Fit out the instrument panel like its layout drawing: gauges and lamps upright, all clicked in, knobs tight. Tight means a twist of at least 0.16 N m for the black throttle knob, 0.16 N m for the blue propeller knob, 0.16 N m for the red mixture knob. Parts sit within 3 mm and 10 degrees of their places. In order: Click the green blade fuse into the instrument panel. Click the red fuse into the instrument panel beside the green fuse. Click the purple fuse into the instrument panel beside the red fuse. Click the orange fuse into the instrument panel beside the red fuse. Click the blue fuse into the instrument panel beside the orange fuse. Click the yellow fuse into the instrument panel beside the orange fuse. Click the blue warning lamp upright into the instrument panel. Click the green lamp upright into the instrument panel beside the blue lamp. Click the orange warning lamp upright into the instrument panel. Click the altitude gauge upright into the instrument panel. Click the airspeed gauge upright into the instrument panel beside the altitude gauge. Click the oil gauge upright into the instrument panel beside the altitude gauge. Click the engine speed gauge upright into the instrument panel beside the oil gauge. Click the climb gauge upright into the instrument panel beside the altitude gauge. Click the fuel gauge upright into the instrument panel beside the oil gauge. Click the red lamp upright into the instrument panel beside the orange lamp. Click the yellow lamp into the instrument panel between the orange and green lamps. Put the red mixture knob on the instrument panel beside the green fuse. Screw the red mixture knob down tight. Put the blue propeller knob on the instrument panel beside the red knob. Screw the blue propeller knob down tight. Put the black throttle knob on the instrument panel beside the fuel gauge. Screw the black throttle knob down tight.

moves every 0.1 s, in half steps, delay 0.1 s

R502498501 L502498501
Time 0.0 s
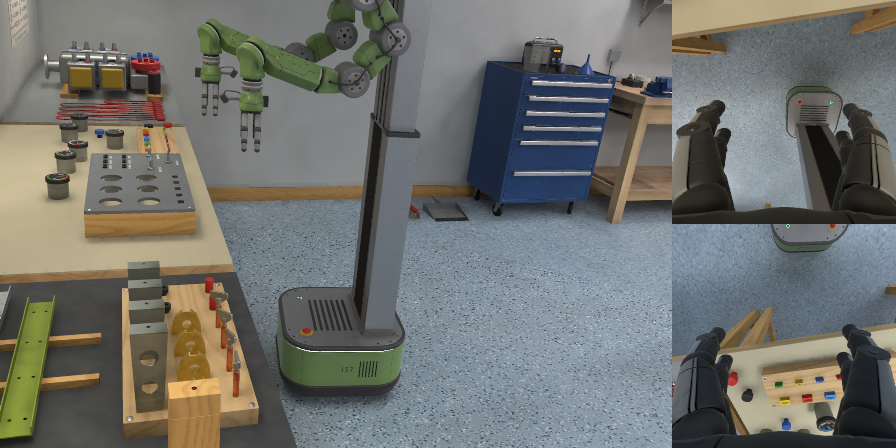C522 R404631826500600500514500401126t518426647i518574647m482574647r482426647e477584843 L450631727500600500486500599126t518574647i518426647m482426647r482574647e521584753

hold
hold
R503500500
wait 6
R502504501 L503506500
R502518501e500518500 L503518500e500520500
R502530501e500534500 L502530501e498534499
R502532501e500538500 L502532501e498536499
R502522501e498524499 L502522501e498524499
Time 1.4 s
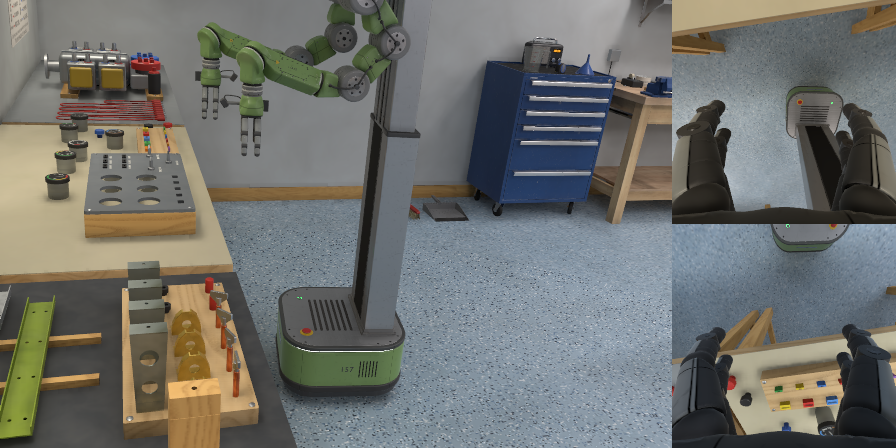C522 R404637826500600500514500401126t518426647i518574647m482574647r482426647e477590843 L450637727500600500486500599126t518574647i518426647m482426647r482574647e521590753

hold
R503500500
hold
hold
hold
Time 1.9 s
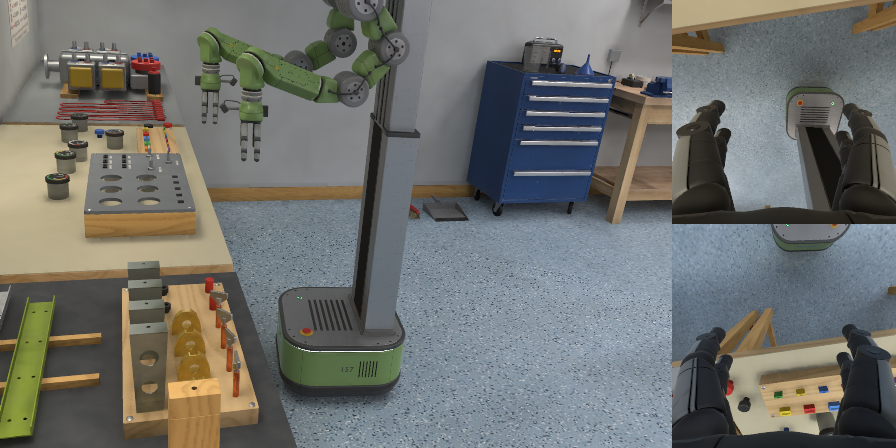C522 R404638826500600500514500401126t518426647i518574647m482574647r482426647e477591843 L450638727500600500486500599126t518574647i518426647m482426647r482574647e521591753

R498494506499492502500t500504500i500496500m500496500r500504500 L498494479500494500500
R496490512500484503500t500510500i500490500m500490500r500510500 L496488455500486500500
R493488517499476504500t500511500i500489500m500489500r500511500 L497482433500478500500
R490484520498472506500t500510500i500489500m500489500r500511500 L499480420500474500500
R489480522498468506500t500507500i500489500m500489500r500511500 L504476409499472502500
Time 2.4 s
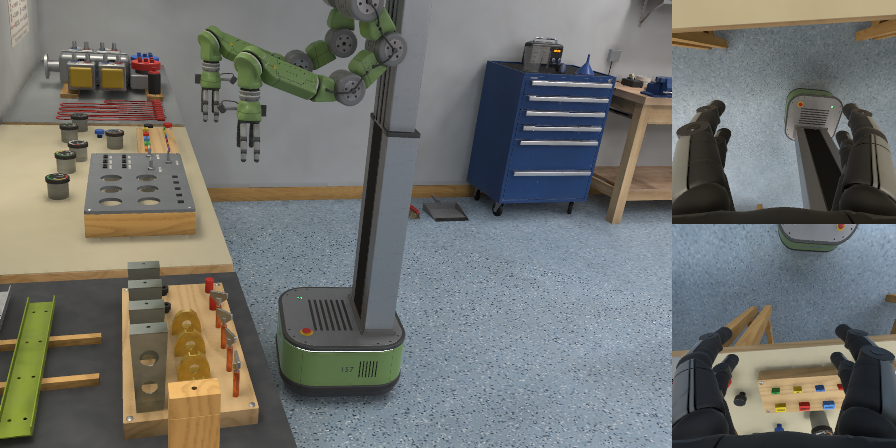C522 R402635829497600499530500405106t518439647i518561647m482561647r482439647e477590845 L449635714500600501471499596126t518574647i518426647m482426647r482574647e515589749

R491480523498464506500t500505500i500489500m500489500r500511500 L512474402497470500500
R491480526498464506500t500505500i500489500m500489500r500511500 L518474400497470500500e467492461
R490482527498464506500t500506500i500489500m500489500r500511500 L523476400497472500500
R488480526496464505500t500508500i500489500m500489500r500511500 L530476404498472499500
R488480526496464505500t500508500i500489500m500489500r500511500 L538476404498472499500
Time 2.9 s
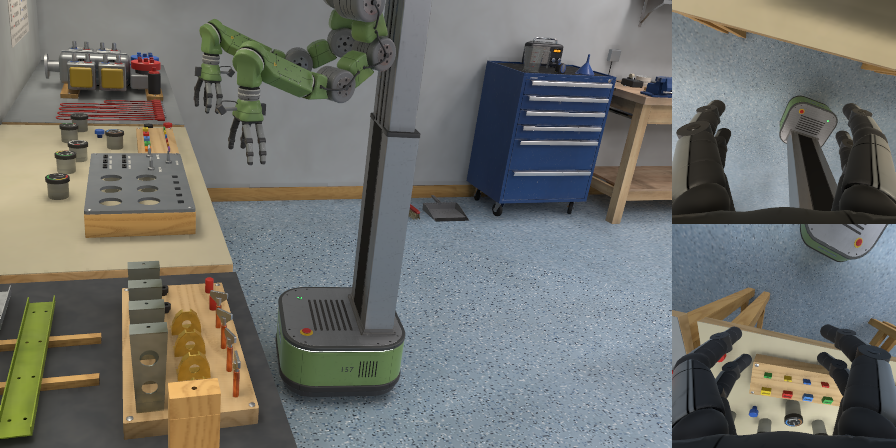C522 R398630836493600494561500421079t518449647i518544647m482544647r482456647e477588847 L454628687500600501446500584126t518574647i518426647m482426647r482574647e507585739

R490480527496464505500t500509500i500489500m500489500r500511500 L543476407497472500500
R492480529496464505500t500509500i500488500m500488500r500512500 L547476411497472500500
R492480529495464504500t500509500i500488500m500488500r500512500 L555476414497472500500
R492480529495464504500t500510500i500487500m500487500r500513500 L561478416498474499500
R490482530495464504500t500512499i500487499m500487499r500513499 L566480422498474499500
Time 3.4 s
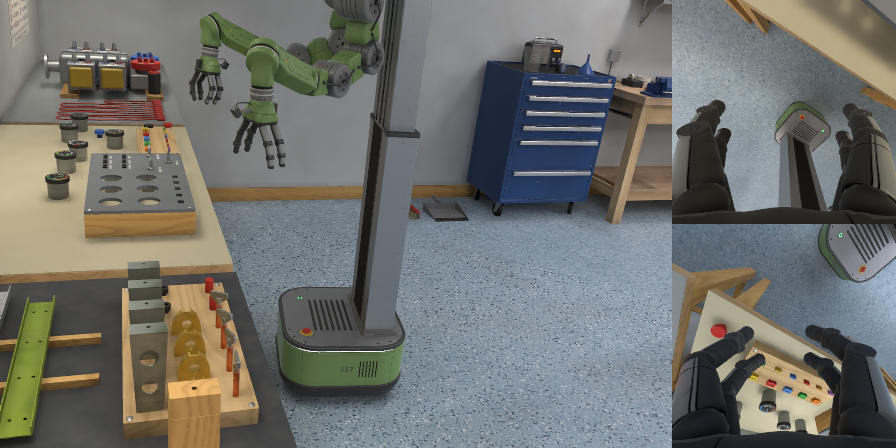C522 R395626842492599488582500443051t518462647i518528647m482528647r482472647e474584851 L465623665500600501428499569126t518574647i518426647m482426647r482574647e505579726

R492484529495464504500t500512499i500494499m500494499r500506499 L573484430497474500500
R496490529495464504500t500512500i500494500m500494500r500506500 L584490445497474500500
R499494532493464503500t500511500i500496500m500496500r500504500 L595496458498474499500
R502498531494464501500t500503499i500493498m500493498r500507498 L602498468498472499500
R502498531494464501500t500515494i500475489m500475489r500525489 L603498474498472499500
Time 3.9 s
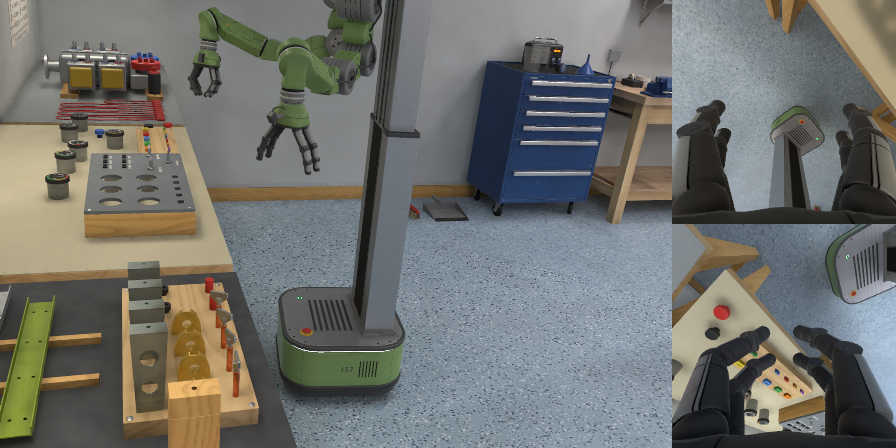C522 R394623849495598480597500475021t518480647i518517647m482517647r482483647e471580855 L487621648500600501413499549126t518574647i518426647m482426647r482574647e512576719

R500500530493464503500t500504500i500500501m500500501r500500501 L601498480498474499500e530504492
R500500530494464501500t500510497i500489496m500489496r500511496 L602498482498474499500e530510492
R502500528494464501500t500496503i500512505m500509504r500491504 L604498489500472500500
R502498528494464501500 L605500495501472498500
R503498530494464498500 L606500500500474497500
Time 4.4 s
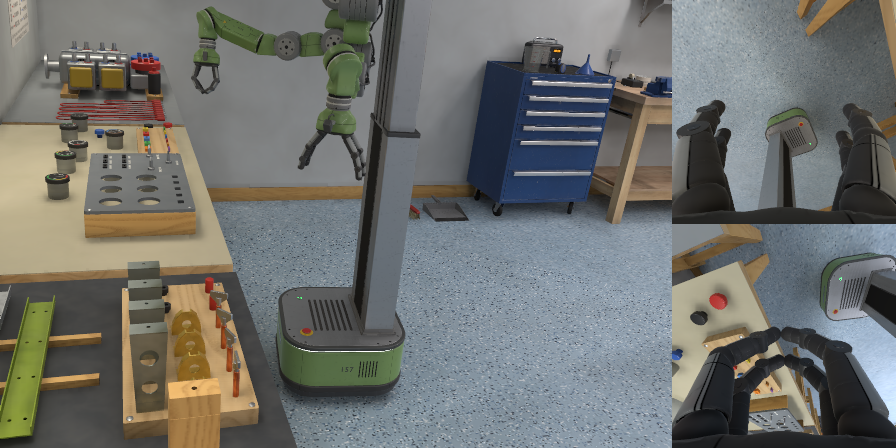C522 R394623857502597474600500509005t518487645i518509645m482510645r482490645e467575859 L515621643499600500403499525126t518574647i518426647m482426647r482574647e521577717

R502498531494464498500m500504501r500496501 L605498505498474499500
R502500531494464498500 L603498511498472499500
R503500530494464498500 L603498515498472499500e532506503
R506500526496468499500 L596498518501476498500e532508501
R505498524496472499500 L585500519501478498500e526504502
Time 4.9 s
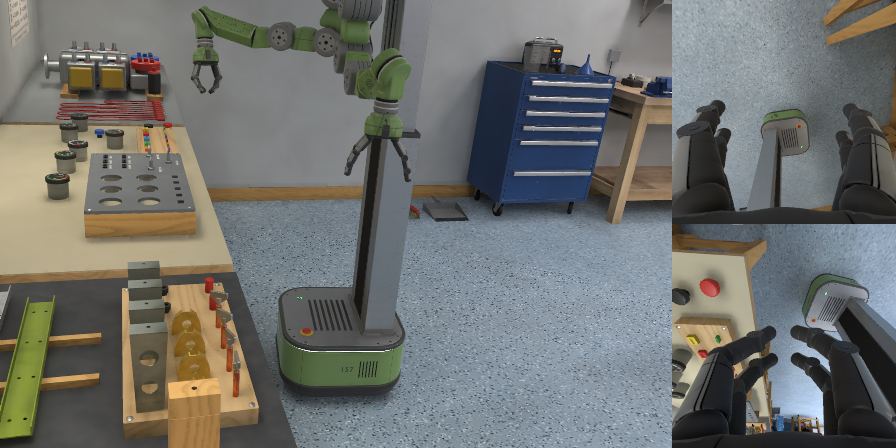C522 R395623865514595471591500542015t518484647i518515647m482516647r482484647e460567863 L544620645499600500400499500126t518574647i518426647m482426647r482574647e530577718

R503498517497476498500e488486506 L566500518500482497500e520498507
R501500513498482499500 L547500514498488499500e513498507
R501500508 L524498508e507502500
hold
hold
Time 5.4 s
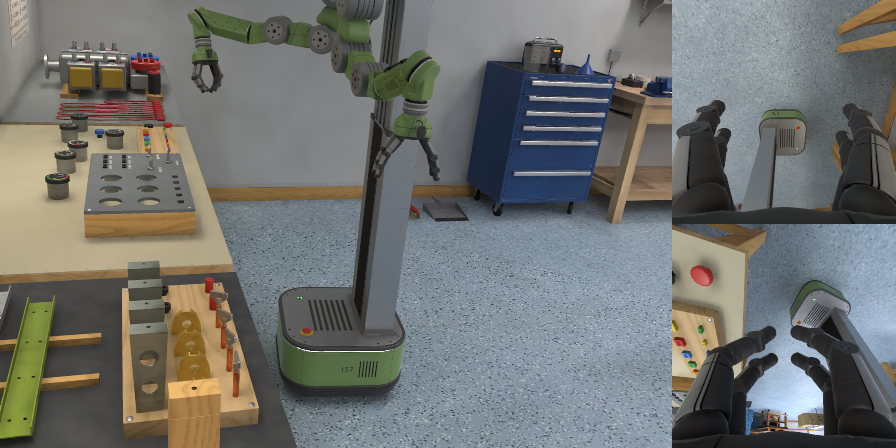C522 R395623868519594472583500556015t518484647i518515647m482516647r482484647e457565865 L556620648500600499401499488126t518574647i518426647m482426647r482574647e533577719

hold
L503500502
hold
hold
R502500504
hold
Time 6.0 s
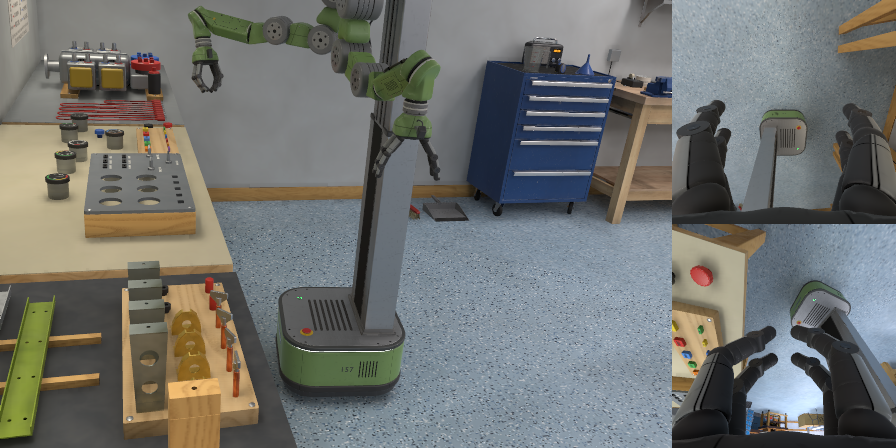C522 R395623868519594472583500556015t518484647i518515647m482516647r482484647e457565865 L556621648500600499401500488126t518574647i518426647m482426647r482574647e533578719

hold
hold
B501502501
B505509506
R503498500 B511519512
B517530517
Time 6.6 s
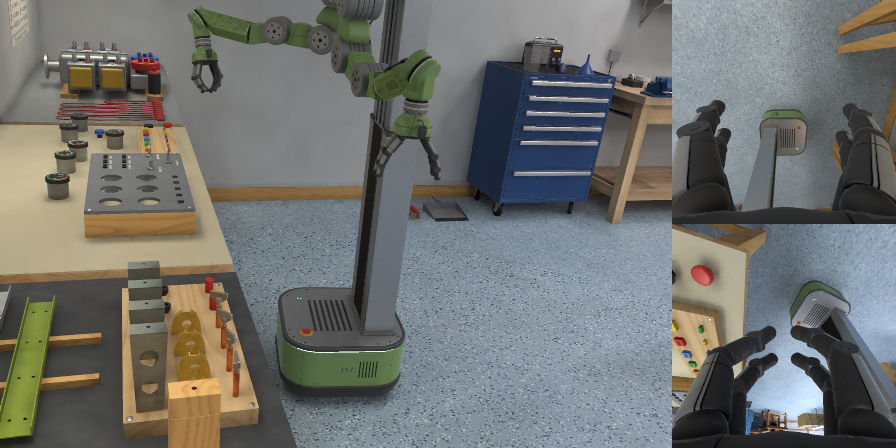C522 R394623865519594471582501557015t518484647i518515647m482516647r482484647e455565859 L558620647500600499401500487126t518574647i518426647m482426647r482574647e533578715

B522539522
L496508485503500500500 B526546527
B528551531
B530555533
B531557534
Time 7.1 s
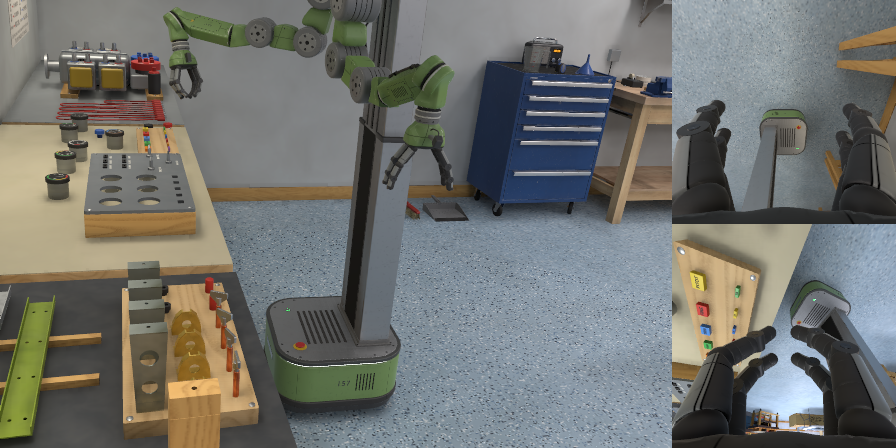C522 R379623824522594474576500565015t518484647i518515647m482516647r482484647e440565823 L563621623500600500403500477126t518574647i518426647m482426647r482574647e533577687

B531557534
B529555533
B527550530
B525544527
B521537523
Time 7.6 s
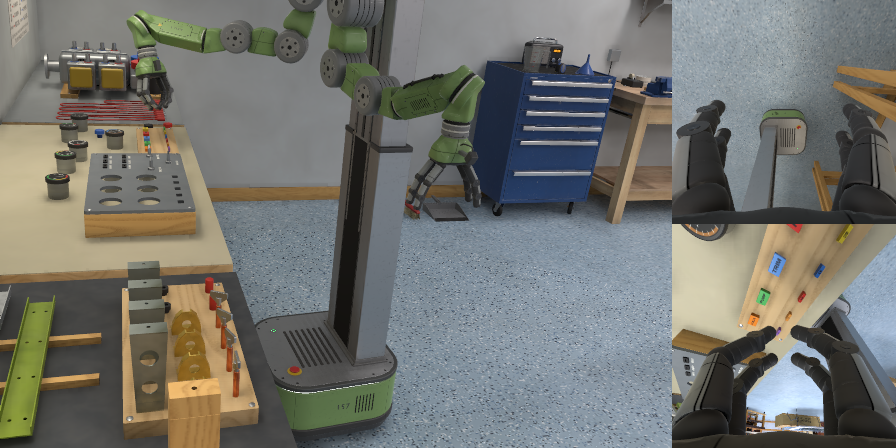C522 R367623773525594477568500573015t518484647i518515647m482516647r482484647e428565781 L575621595500600500406500466126t518574647i518426647m482426647r482574647e536577657

L500494510 B516529517
B511519511
B505508505
hold
hold
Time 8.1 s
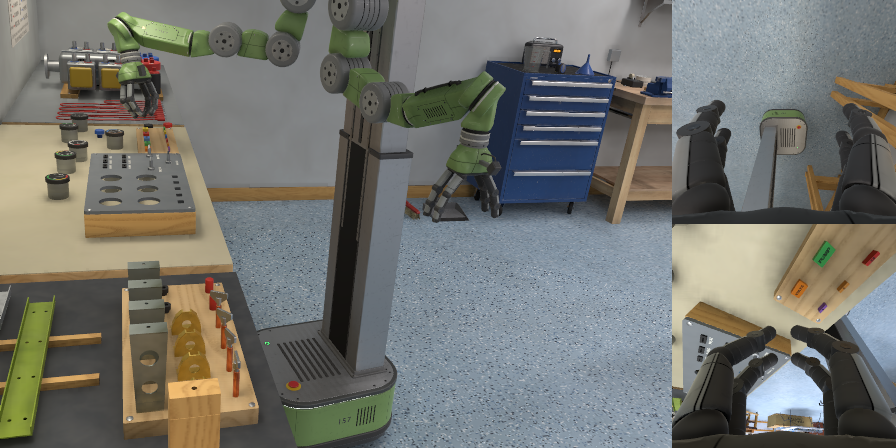C522 R365623753526594478564500577015t518484647i518515647m482516647r482484647e425565768 L580621586500600500408500461126t518574647i518426647m482426647r482574647e538577648

hold
hold
hold
hold
hold
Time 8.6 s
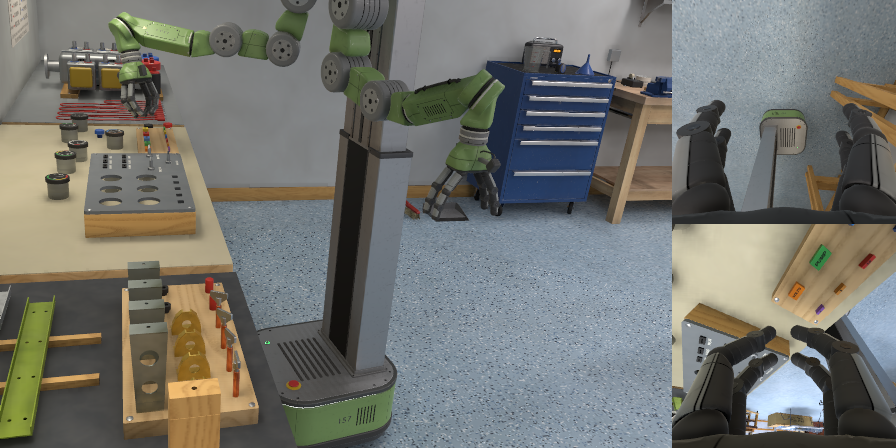C522 R364623754526594478564500576015t518484647i518515647m482516647r482484647e425565768 L580621587500600500408500461126t518574647i518426647m482426647r482574647e538577648

hold
hold
R502492524500504500500
R501486543500508500500
R501486563500512500500
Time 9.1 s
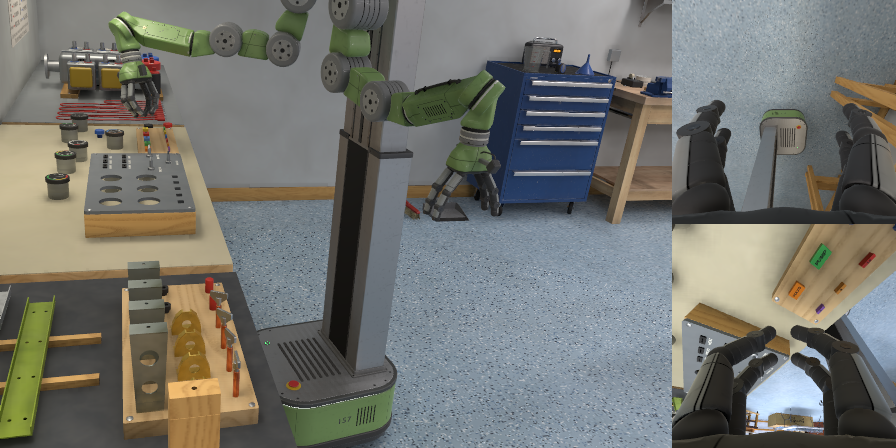C522 R365622757525594478566500575015t518484647i518515647m482516647r482484647e426564770 L580620587500600500408500461126t518574647i518426647m482426647r482574647e538577648

R502490578500516500500
R505494592500520500500
R504496600500522500500
R505498602500522500500
R503500601500520500500
